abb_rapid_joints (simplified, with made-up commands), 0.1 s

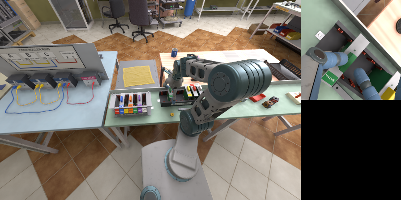R joints 27 -36 -12 138 5 34 97, 532 -51 170, 36 -2 -93, -3 -100 1, 21, tips 0 -20 157, 124 0 138, 0 20 157, -124 0 138. Torso joints 576. Base. Camera 13 155 739, 59 -6 -81, -10 -99 0
MoveAbsJ [27.1,-35.6,-12.3,137.8,4.8,33.9,96.9], v10, fine, tool0;
g_MoveTo 21.2;
Set_thumb [0.0,-20.1,157.4];
Set_index [123.9,0.0,138.1];
Set_middle [0.0,20.1,157.1];
Set_ring [-124.2,0.0,138.0];
Set_torso [575.7];
Set_base [0.0,0.0,0.0];

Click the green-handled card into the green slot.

MoveAbsJ [26.9,-35.3,-10.2,139.7,4.5,29.7,97.2], v100, fine, tool0;
g_MoveTo 12.1;
Set_thumb [0.0,-15.2,157.4];
Set_index [123.6,0.0,138.4];
Set_middle [0.0,16.1,157.1];
Set_ring [-124.2,0.0,138.1];
